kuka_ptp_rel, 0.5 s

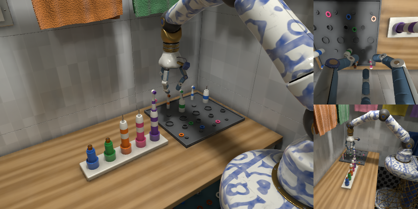R joints -1 44 -9 75 7 62 -68, 618 -39 160, 0 0 -100, 51 86 0, 39, tips 0 -28 146, 24 14 146, -24 14 146. Torso joints 577. Base. Camera -53 477 567, 72 -48 -50, -56 -83 -2

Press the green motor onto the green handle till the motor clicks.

PTP_REL {A1 7.98, A2 8.73, A3 0.62, A4 -10.64, A5 0.31, A6 1.82, A7 -6.51}
